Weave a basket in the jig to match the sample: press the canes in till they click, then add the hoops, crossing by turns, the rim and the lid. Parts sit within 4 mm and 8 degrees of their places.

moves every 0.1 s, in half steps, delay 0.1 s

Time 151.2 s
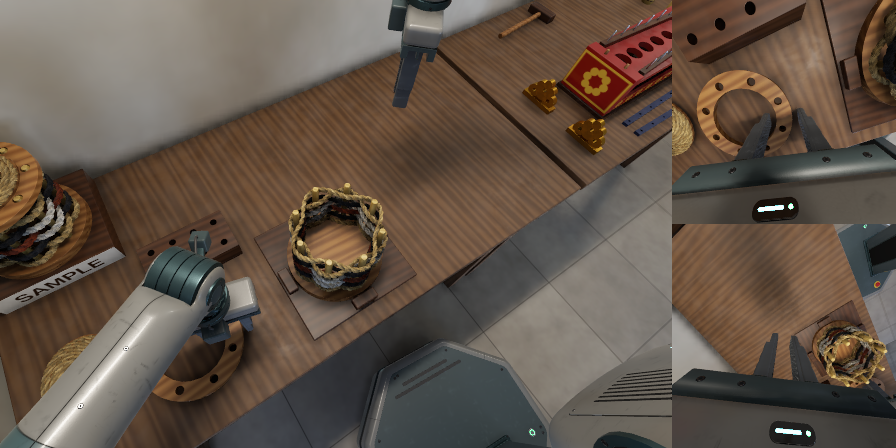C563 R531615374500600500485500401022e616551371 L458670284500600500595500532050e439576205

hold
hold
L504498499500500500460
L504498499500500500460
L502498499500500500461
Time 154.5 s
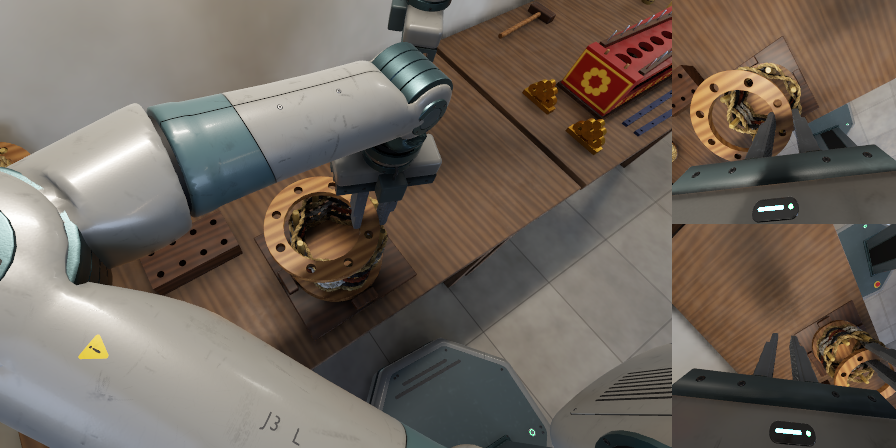C563 R530615374500600500485500401022e616550371 L516630320500600500598500518031e453547266

L545508527499502503500
L540508524
L526508514
L513510506502500499500
L504514501
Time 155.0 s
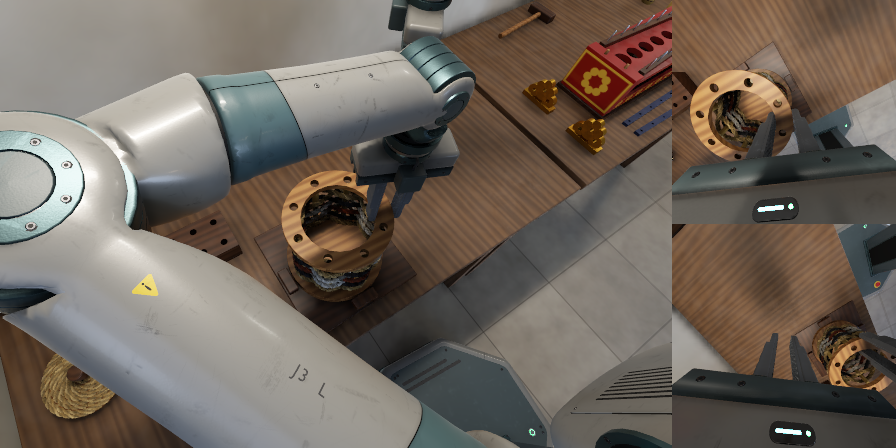C563 R531615374500600500485500401022e616550371 L523632325499600499598501517031e458547275

L501518497
L501522497
L502526499
L502518499
hold
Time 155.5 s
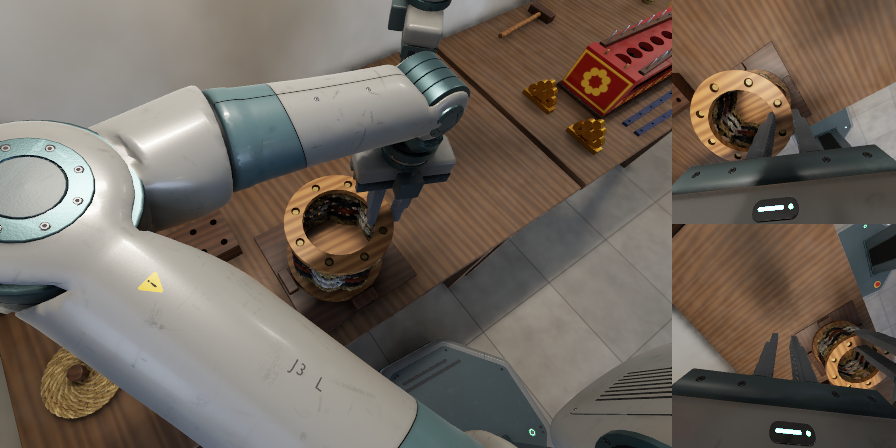C563 R531615374500600500485500401022e616550371 L523636325500600500598500518031e457550275

L503500497
hold
hold
L502500499500500500519
hold
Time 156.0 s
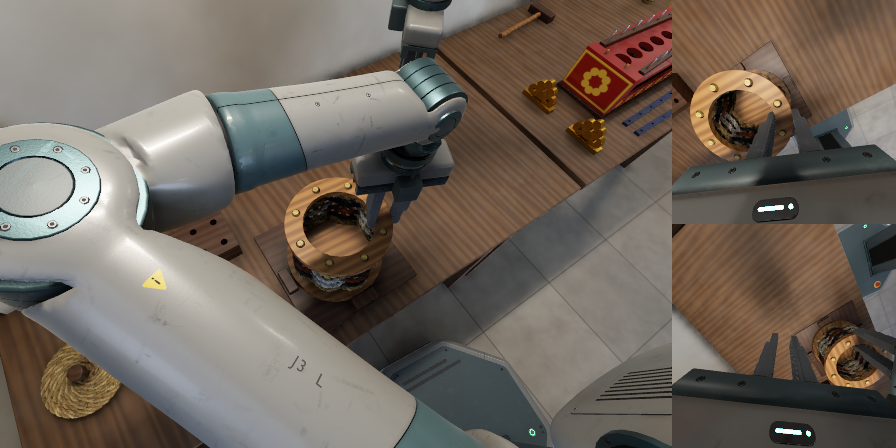C563 R531615374500600500485500401022e616550371 L523637325500600500598500518031e457551276

hold
hold
L503494497
L504478499e504484499
L496460495500500500495
L467452484
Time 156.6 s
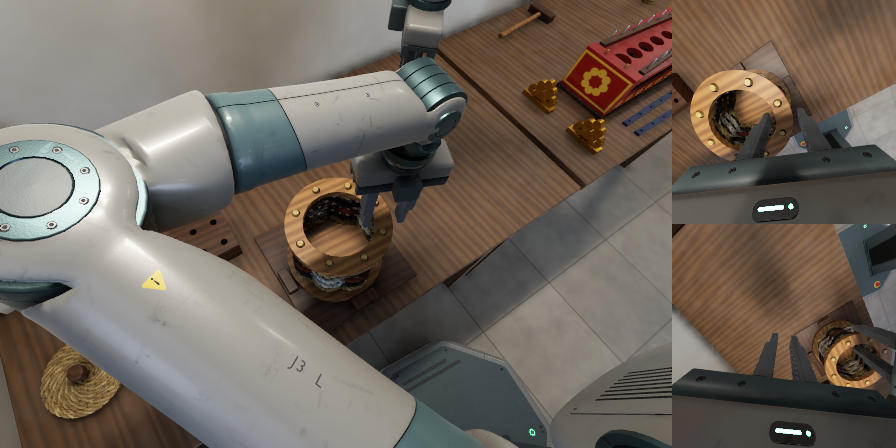C563 R531615374500600500485500401022e616550371 L523637325500600500598500518050e457551275

L431456467
L400472450
L385484443e444516382
L380496440e447526377
L380500440e455528378
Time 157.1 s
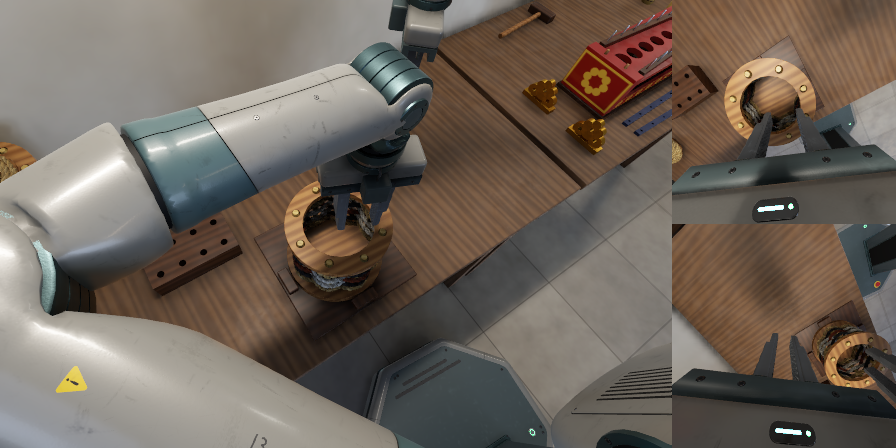C563 R531615374500600500485500401022e616550371 L509629318500600500598500518045e449549259

L380502442e460536378
L380506442e468538384
L380510442e476538390
L382512441
L382514441
